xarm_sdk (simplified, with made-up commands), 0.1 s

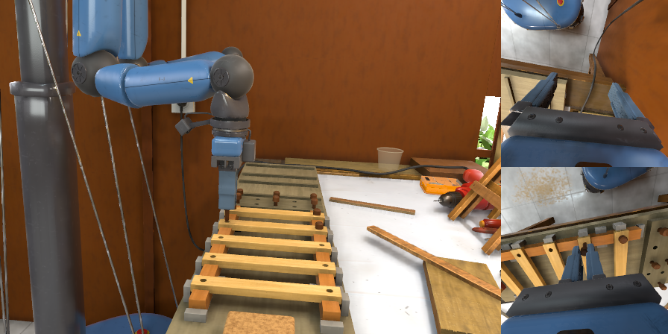R 306 -376 101, 0 0 -100, 22 98 0, 13. L 364 305 137, 0 -1 -100, 21 98 -1, 94. Base. Camera 241 -1128 349, 13 96 -24, 99 -13 4
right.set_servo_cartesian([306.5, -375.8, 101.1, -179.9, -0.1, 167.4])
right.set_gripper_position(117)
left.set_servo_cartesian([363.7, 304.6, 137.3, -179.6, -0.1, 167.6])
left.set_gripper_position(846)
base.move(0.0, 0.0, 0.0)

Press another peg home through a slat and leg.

right.set_servo_cartesian([306.4, -375.6, 90.3, -179.9, -0.1, 167.4])
right.set_gripper_position(3)
left.set_servo_cartesian([363.6, 304.7, 137.2, -179.6, -0.1, 167.6])
base.move(-0.1, 0.1, 0.0)
